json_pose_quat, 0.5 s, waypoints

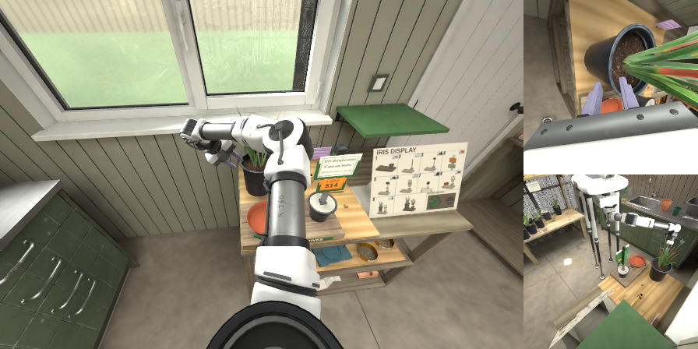R 831 210 207, 36 -49 -79, 46 -64 61, 31. Base. Head 9 42. Camera 253 13 682, 73 12 -67, 16 -99 0
{"arm": {"position": [0.831, 0.210, 0.207], "rotation": [0.306, 0.901, 0.292, 0.100], "gripper": 0.031}, "base": [0.000, 0.000, 0.000], "head": [0.158, 0.734]}

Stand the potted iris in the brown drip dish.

{"arm": {"position": [0.847, 0.187, 0.168], "rotation": [0.173, 0.936, 0.302, 0.058]}}
